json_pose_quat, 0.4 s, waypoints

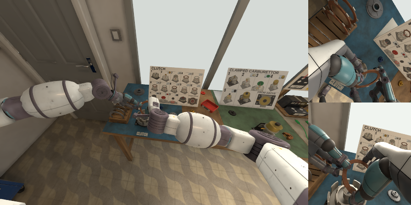R 624 98 128, 37 33 -87, 93 -14 34, 69, tips 21 -2 153, 22 121 155, 9 54 80. L 626 153 153, 1 -91 -42, -44 -38 82, 0, tips 21 -49 153, 28 -68 154, 5 -68 154. Base. Head 6 46. Camera 184 9 647, 69 8 -72, 11 -99 0
{"right": {"position": [0.624, 0.098, 0.128], "rotation": [0.001, 0.711, 0.655, 0.256], "gripper": 0.069, "thumb": [0.021, -0.002, 0.153], "index": [0.022, 0.121, 0.155], "middle": [0.009, 0.054, 0.080]}, "left": {"position": [0.626, 0.153, 0.153], "rotation": [0.526, 0.820, -0.189, 0.125], "gripper": 0.000, "thumb": [0.021, -0.049, 0.153], "index": [0.028, -0.068, 0.154], "middle": [0.005, -0.068, 0.154]}, "base": [0.000, 0.000, 0.000], "head": [0.109, 0.799]}

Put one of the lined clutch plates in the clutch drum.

{"right": {"rotation": [0.000, 0.712, 0.654, 0.256], "gripper": 0.055, "thumb": [0.022, 0.012, 0.155], "index": [0.022, 0.110, 0.157], "middle": [0.009, 0.056, 0.079]}, "left": {"rotation": [0.526, 0.819, -0.190, 0.125], "gripper": 0.007, "thumb": [0.021, -0.044, 0.153], "index": [0.027, -0.075, 0.154], "middle": [0.005, -0.074, 0.154]}, "head": [0.107, 0.799]}
